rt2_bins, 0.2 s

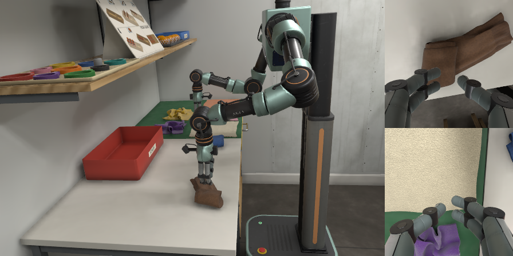R 485 -240 104, 0 0 -100, 1 100 0, 8, tips 0 -13 145, 12 12 147, -12 11 146. L 350 481 92, -2 -13 -99, -16 -98 13, 24, tips 0 21 145, 12 -20 146, -12 -20 146. Base. Camera 207 1479 630, 17 -93 -32, -98 -16 -7

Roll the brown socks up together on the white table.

0 128 128 128 128 128 128 240 128 128 128 128 128 128 128 128 128 128 130 127 128 128 128 196 128 131 128 128 125 128 128 125 128 128 128 128
